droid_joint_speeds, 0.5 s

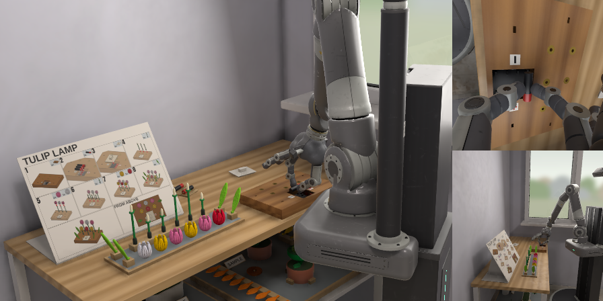R joints 36 10 -25 141 45 30 -96, 325 -299 859, 36 -5 -93, 88 -31 35, 7, tips 0 -16 176, 30 113 166, 0 15 178, -30 113 166. Torso joints 676. Base. Camera -342 1381 1608, 45 -83 -33, -89 -46 -6

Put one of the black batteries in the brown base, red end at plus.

[0.02, 0.04, 0.05, 0.03, 0.18, -0.11, -0.12, 1.00, 0.000, 0.000, 0.000, 0.000, 0.000, 0.000, 0.000, 0.000, 0.000, 0.000, 0.000, 0.000, 0.000, 0.000, 0.000, 0.000]
